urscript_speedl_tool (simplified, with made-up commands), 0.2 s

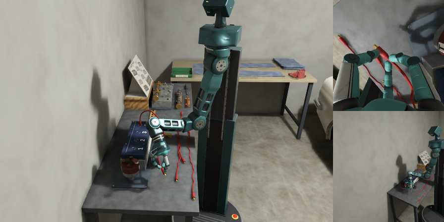R -35 951 1229, 3 100 -7, -53 7 84, 19, tips 0 -33 152, 9 5 149, -9 5 149. Base. Camera 1069, 0 44 90, 100 1 0

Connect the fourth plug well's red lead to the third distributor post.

speedl(in_tool([0.176, 0.078, -0.146, -0.73, -0.02, 0.16]), a=5)
rq_move(226)
set_thumb([0.000, 0.000, 0.000])
set_index([0.000, 0.000, 0.000])
set_middle([0.000, 0.000, 0.000])
set_base([0.000, 0.000, 0.00])
